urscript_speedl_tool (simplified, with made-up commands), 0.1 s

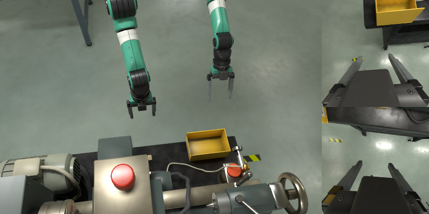R -65 926 503, 0 100 -1, -99 0 -14, 80. L 263 925 592, 7 88 -48, -99 0 -14, 80. Base. Camera 1816, 1 86 50, 100 -1 0

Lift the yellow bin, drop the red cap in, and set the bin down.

right: speedl(in_tool([-0.001, 0.003, 0.100, 0.00, 0.00, 0.00]), a=5)
right: rq_move(0)
left: speedl(in_tool([-0.053, 0.000, 0.095, 0.00, 0.00, 0.00]), a=5)
left: rq_move(0)
set_base([0.000, 0.000, 0.00])
